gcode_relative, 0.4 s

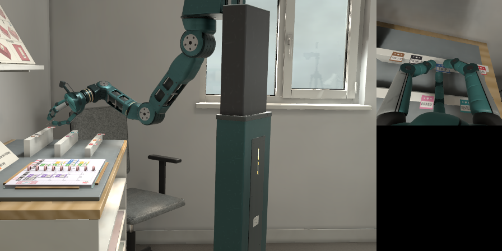R 664 178 995, 66 48 -58, 40 -88 -27, 20, tips 0 -17 152, 16 9 152, -16 9 152. Base. Camera -799 1478 1205, 52 -84 -12, -85 -53 2

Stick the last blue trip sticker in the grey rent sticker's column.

G91 G1 X-75.5 Y56.8 Z-7.5 A-1.6 B2.3 C0.5 S17.3
M100 (thumb) 0.0 -1.5 0.1
M100 (middle) -0.6 0.2 1.2
